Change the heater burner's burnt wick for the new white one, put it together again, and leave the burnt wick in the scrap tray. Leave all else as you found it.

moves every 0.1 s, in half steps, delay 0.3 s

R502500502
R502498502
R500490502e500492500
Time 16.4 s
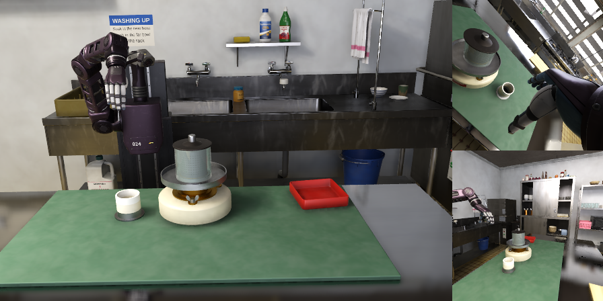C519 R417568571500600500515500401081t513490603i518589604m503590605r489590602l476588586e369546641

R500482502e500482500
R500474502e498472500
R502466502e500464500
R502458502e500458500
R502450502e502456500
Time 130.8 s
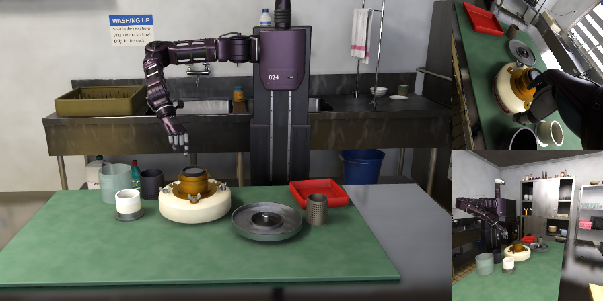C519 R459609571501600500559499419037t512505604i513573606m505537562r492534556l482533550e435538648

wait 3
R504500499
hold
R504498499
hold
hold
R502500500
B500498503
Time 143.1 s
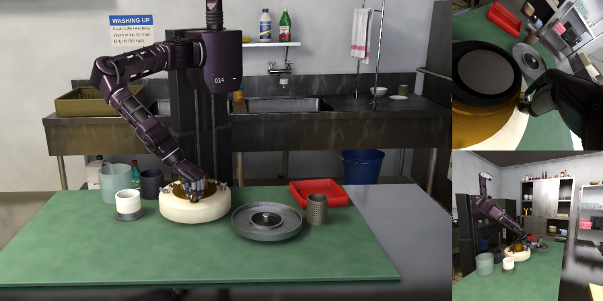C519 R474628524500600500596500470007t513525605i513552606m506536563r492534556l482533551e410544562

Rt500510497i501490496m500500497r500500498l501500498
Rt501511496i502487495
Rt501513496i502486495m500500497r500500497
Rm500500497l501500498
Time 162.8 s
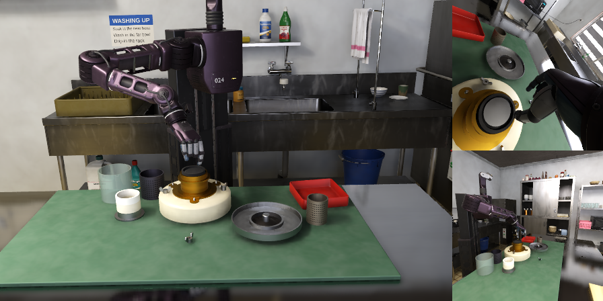C519 R473604537500600499570499428030t513510604i513568605m506537562r492534555l482533550e396539575

hold
hold
hold
hold
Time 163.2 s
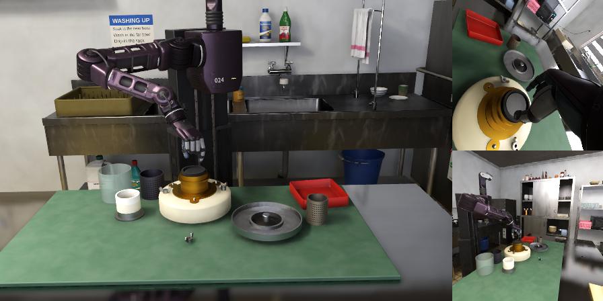C519 R473605545500600499576500435030t513510604i513568605m506537562r492534555l482533550e394539578

Ri500501500
R502500502t500495501i500507500m499501504r500500501
Rt500482499i501521496m498509519r499501513l501499505
Rt500470493i503530492m498538534r497521536l499506525
Rt500468488i505534486m498566526r495553540l495535538
Rt498475486i504523488m498565509r496575518l491567520
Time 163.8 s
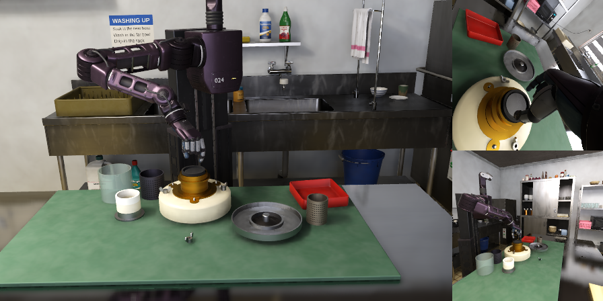C519 R473605545500600500576500435032t513509604i513570605m505537563r492534555l482533550e394539578

Rt500487490m501542494r500559498l492564499
Rl496539484
Rt501498497r502510494l501512490
Rt501502502i500493505m500494505r501495505l503497503
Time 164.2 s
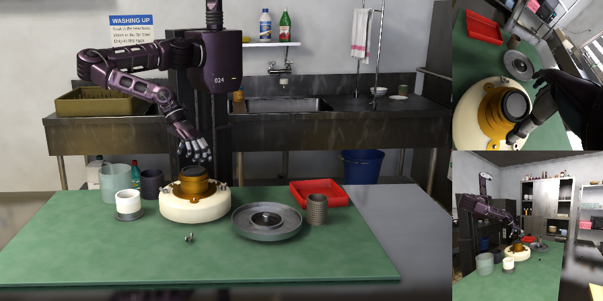C519 R473606545500600500576500435081t512475595i517606593m502595597r487579599l477563589e394539578

R502506502t500509508i500487509m500489509r500489509l503492507
R502514502500498500500t500511509i500488509m500488509r500488509l502491508
Rt500510507i500490507m500489508r500494504l501496504
R500504502t500507504i500496503m500495504r500495503l500498502
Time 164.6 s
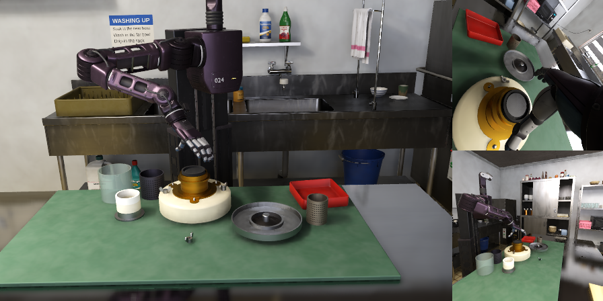C519 R473606545500600500576500435081t513470590i518609591m503609592r489609589l475601575e394539578

Rt500505502i500496502m500496502r500496502
Rt500501500i500497501
Rt500499499i500496502m500497501
Rt500499500i500500501m500499500
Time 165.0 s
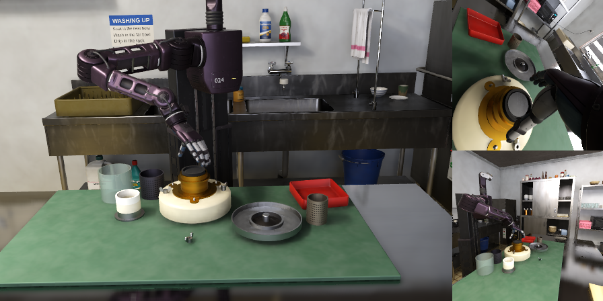C519 R473607545500600500577500436081t513481599i518595601m503596602r489598598l477593582e395539577

R504508501t500503501i500499501m500499501
R504526499t500502501i500501499m500501500
R504542499t500505503i500497502m500497502r500496502l500496502
R502546500
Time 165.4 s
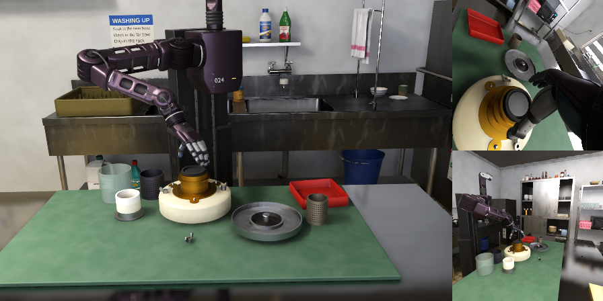C519 R473607545500600500577500436081t513483599i518592603m503593603r489595599l476592583e395539577

R502540502t500504502i500499500m500499500r500497502
R500522502t500512503i500493503m500495501
Rt500501500i500499500m500499500l500499501
Rt500499500
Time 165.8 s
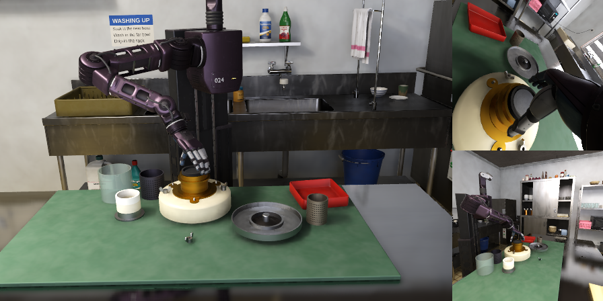C519 R473615545500600500577500436081t512486602i518591603m503592604r490592601l476589585e397542575

Rt500499500m500494500r500495501
Rl500499501
Rt500503501r500494500
Rt500508501m500499501r500495500l500499501
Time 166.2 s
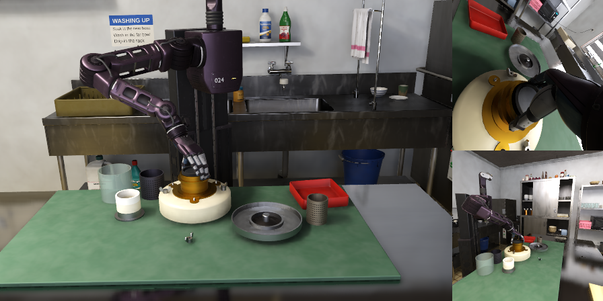C519 R473617545500600500577500436081t512491603i518589604m503589605r490591602l476588586e397542574

Rr500496500l500498501
Rt500514503i500493502m500494501r500497500l500495503
Rt501529502i500483504m500487501r500496501
Rt502546497i499474504m500483500r500493501
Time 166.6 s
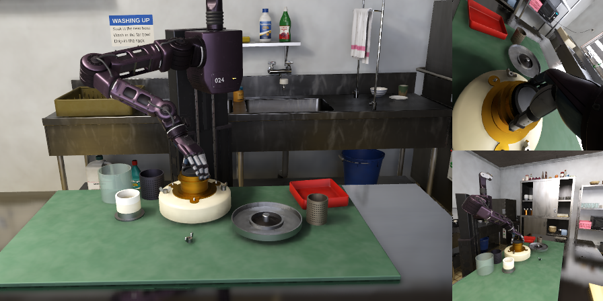C519 R473617545500600500577500436081t513494604i517588605m503587605r490584602l476587587e397542574

R500502502t502547496r500493501
Rt501546496
Rm501483500r501493501
hold
hold
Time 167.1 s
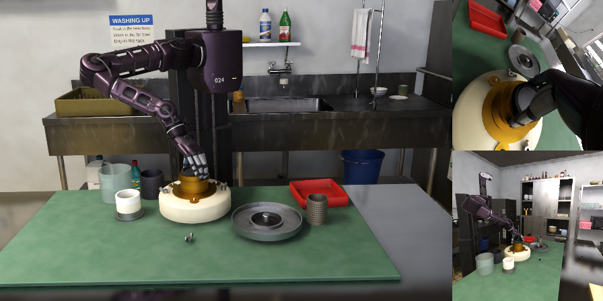C519 R473617545500600500577500436077t513496605i518586605m503586605r489583602l476582589e397542574

R500488500
R500472500
R502450502
R502434502
R502420502
R500414500t499545496i499476503
R493414487500502500500
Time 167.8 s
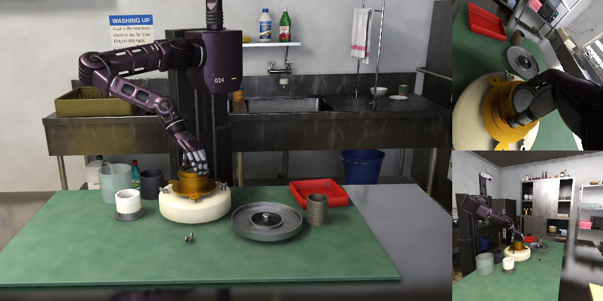C519 R473612545500600500577500436077t514496605i518586605m503586605r489583602l476582589e396541576

R484426470500506500500
R467458445500510500500
R453492424500512500500
R445516415500514500500
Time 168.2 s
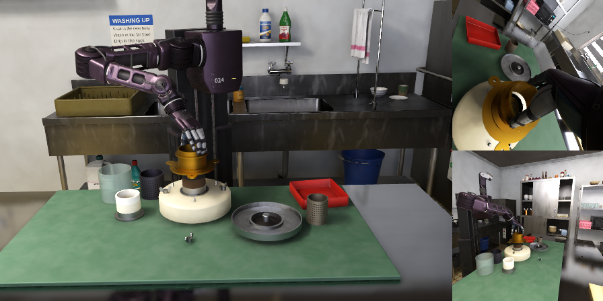C519 R472595544500600500577500436077t513496605i518585605m503586605r489583602l476582589e393536580

R444526413498516500500
R444530413498516500500
R445530415498514500500
R445528415498514500500
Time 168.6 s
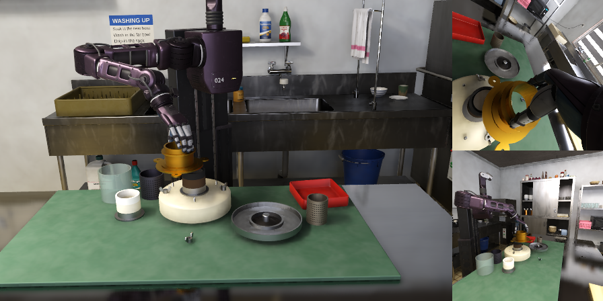C519 R463592530500600501571500430077t513496605i518585606m503586605r489583602l476582589e392535582

R445530415498516502500
R445530415498516502500
R449532418498514502500
R459546435498512500500
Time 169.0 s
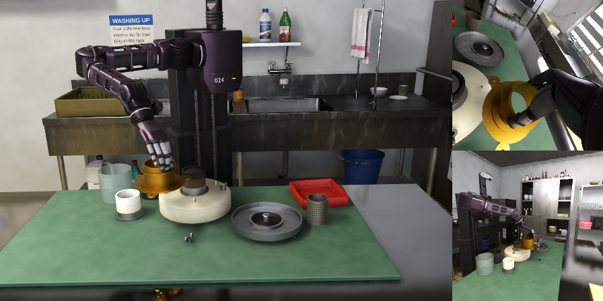C519 R451598512501600500563500423077t513496605i518585606m503586605r489583602l476582589e394537578

R473562456498508500500
R486576480e528524474
R497584496
R502574502
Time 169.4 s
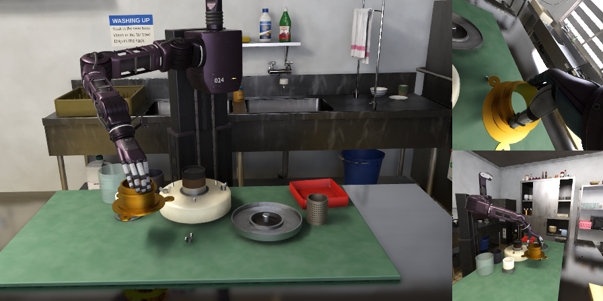C519 R440606495501600500555500417077t513496605i518585606m503586605r489583602l476582589e400542571

R503556504
R501530504
hold
hold
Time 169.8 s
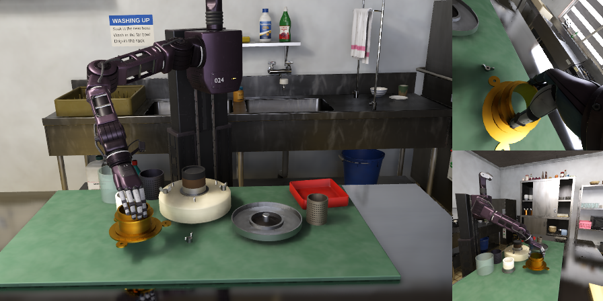C519 R438622492500600500554500416077t513496605i518585606m503586605r489583602l476582589e405547566

Rt499545496m502484500
hold
hold
R502510502
